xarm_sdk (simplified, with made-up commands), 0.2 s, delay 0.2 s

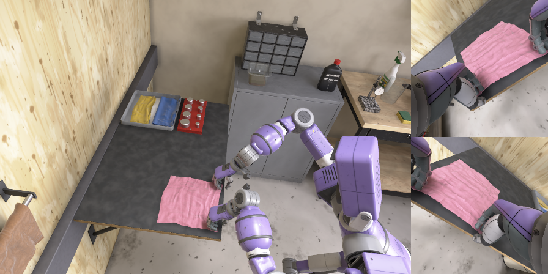R 558 -216 926, -15 0 -99, 99 -1 -15, 15, tips 15 32 125, 22 62 126, 4 62 125, -12 63 122. L 561 -31 926, -15 0 -99, -99 1 15, 15, tips 15 -32 124, 21 -63 126, 4 -62 125, -13 -63 122. Base. Camera 648 592 1980, 2 -73 -69, -99 -11 9
right.set_servo_cartesian([557.9, -215.6, 925.6, -171.2, 0.0, 89.5])
right.set_gripper_position(134)
right.move_thumb(15.0, 31.8, 124.5)
right.move_index(21.7, 61.5, 125.7)
right.move_middle(4.2, 62.4, 125.1)
right.move_ring(-12.5, 62.7, 121.9)
left.set_servo_cartesian([561.3, -30.8, 925.8, 171.1, -0.1, -90.6])
left.set_gripper_position(136)
left.move_thumb(15.1, -32.2, 124.3)
left.move_index(21.0, -63.4, 126.0)
left.move_middle(4.2, -61.7, 125.0)
left.move_ring(-12.7, -62.5, 121.8)
base.move(0.0, 0.0, 0.0)

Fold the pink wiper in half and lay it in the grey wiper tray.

right.set_servo_cartesian([578.9, -215.2, 935.4, -171.2, -0.1, 89.4])
right.move_thumb(14.8, 31.3, 124.2)
right.move_index(21.0, 61.4, 125.8)
right.move_middle(4.1, 62.2, 125.1)
left.set_servo_cartesian([584.9, -28.8, 935.1, 170.9, -0.1, -90.6])
left.set_gripper_position(134)
left.move_thumb(14.9, -31.5, 124.2)
left.move_index(21.0, -61.4, 125.0)
left.move_middle(4.2, -61.6, 125.8)
base.move(0.1, 0.0, 0.0)
